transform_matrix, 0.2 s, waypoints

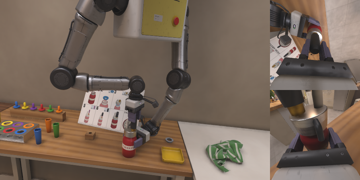R -15 79 82, -9 99 -9, 100 9 0, 73. L -30 80 219, 0 0 -100, -31 95 0, 30. Base. Camera -625 607 606, 72 -63 -29, -64 -77 7
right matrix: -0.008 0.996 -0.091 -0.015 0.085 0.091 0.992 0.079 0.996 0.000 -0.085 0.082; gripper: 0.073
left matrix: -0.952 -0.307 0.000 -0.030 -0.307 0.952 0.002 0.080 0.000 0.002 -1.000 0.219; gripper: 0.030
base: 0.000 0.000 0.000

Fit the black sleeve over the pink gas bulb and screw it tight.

right matrix: -0.008 0.996 -0.090 -0.015 0.087 0.090 0.992 0.080 0.996 0.000 -0.087 0.082; gripper: 0.060
left matrix: -0.951 -0.308 0.001 -0.031 -0.308 0.951 0.002 0.080 -0.002 0.001 -1.000 0.219; gripper: 0.042
